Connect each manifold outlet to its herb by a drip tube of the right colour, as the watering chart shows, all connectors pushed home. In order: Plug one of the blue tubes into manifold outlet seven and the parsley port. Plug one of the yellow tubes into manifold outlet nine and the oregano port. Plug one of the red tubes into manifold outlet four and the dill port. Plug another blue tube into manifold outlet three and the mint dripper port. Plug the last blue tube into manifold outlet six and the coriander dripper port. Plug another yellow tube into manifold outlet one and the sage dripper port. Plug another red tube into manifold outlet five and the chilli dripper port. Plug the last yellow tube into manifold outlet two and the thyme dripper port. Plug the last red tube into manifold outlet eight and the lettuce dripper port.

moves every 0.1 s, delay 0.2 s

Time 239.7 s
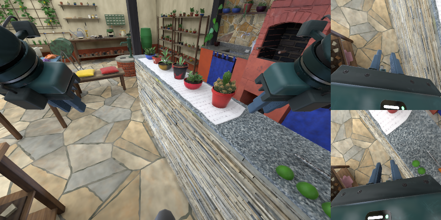C536 R560547310500586551600500501025e629519258 L449547311500587550600500499025e381523265 E500535

hold
hold
hold
hold
hold
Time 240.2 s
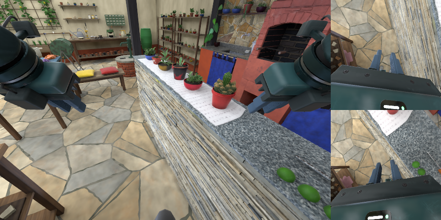C536 R560546310500586551600500501025e629519259 L450547311500587550600500499025e381523266 E500535

hold
B502500502
B506501506
B512502511
B519504518
B525505524
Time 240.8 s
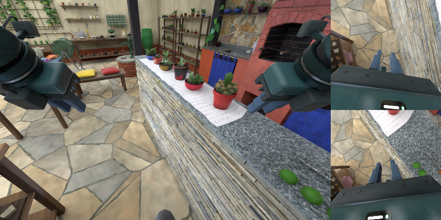C536 R560546310500586551600500501025e629519258 L449547311500587550600500499025e381523266 E500535

B531506530
B537507535
B543508540
B548510545
B552511550
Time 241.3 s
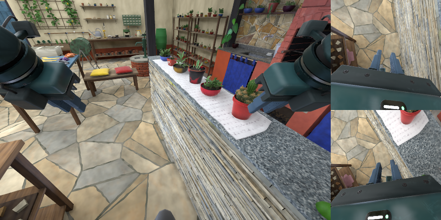C536 R560546310500586551600500501025e629519255 L449547311500587550600500499025e382523265 E500535

B557513555
B560513558
B564514561
B567515564
B570516567
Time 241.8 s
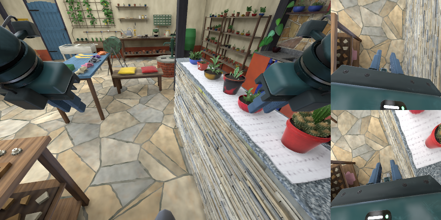C536 R560546310500586551600500501025e630519252 L449547311500587550600500499025e382523265 E500535

B571517569
B573517571
B574518572
B575517572
B575517571
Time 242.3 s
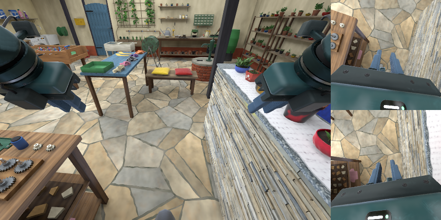C536 R560546310500586551600500501025e630519251 L449547311500587550600500499025e383523265 E500535

B574517571
B573517570
B571517568
B569516566
B566515564
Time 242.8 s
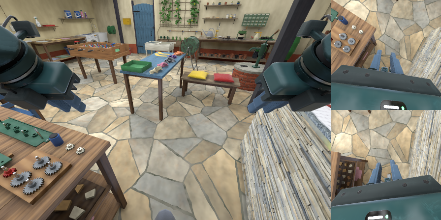C536 R560547310500586551600500501025e630519251 L449547311500587550600500499025e383523264 E500535

B563514561
B559513557
B555512552
B550511548
B546509544
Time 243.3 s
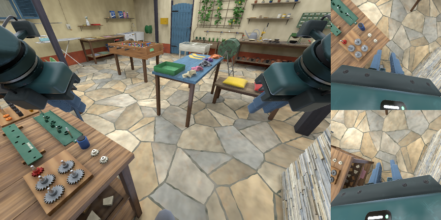C536 R560547310500586551600500501025e630519253 L450547311500587550600500499025e382523264 E500535

B541508539
B535507534
B529506528
B523504522
B517503516
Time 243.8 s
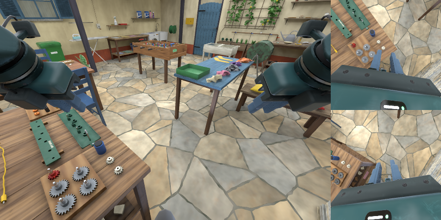C536 R560547310500586551600500501025e629519255 L450547311500587550600500499025e382523265 E500535

B510502510
hold
hold
hold
hold
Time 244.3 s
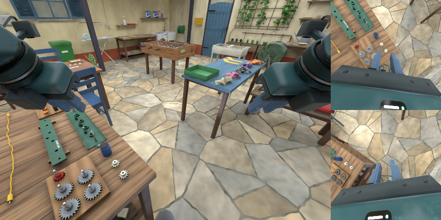C536 R560546310500586551600500501025e629519258 L450547311500587550600500499025e381523265 E500535

hold
hold
hold
L499502500500497500505
L498505500500492499500
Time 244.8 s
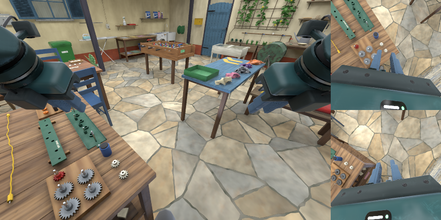C536 R560546310500586551600500501025e629519258 L450547311500587550600500499025e381523265 E500535

L498509499499486499500
L497512498499481499500
L496515497499475498500
L494518497499472498500
L494519497499470498500e510490510
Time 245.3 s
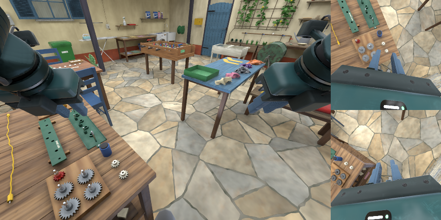C536 R560546310500586551600500501025e629519258 L448551311490587548598499522030e383523268 E500535

L495519496499470498500e511484507
L495518496499470497500e511482504
L495519495499470497500e511483504
L495519495499469497500e512486506
L496518495499469498500e511493510
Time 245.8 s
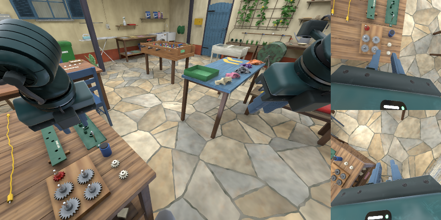C536 R560546310500586551600500501025e629519259 L445561309472589535573496569030e388517272 E500535

L496518495498470498500e510497510
L497519495498470497500e509494506
L497519495499470497500e508495505
L497518495500470498500e505500506
L497519495499470498500e503505507
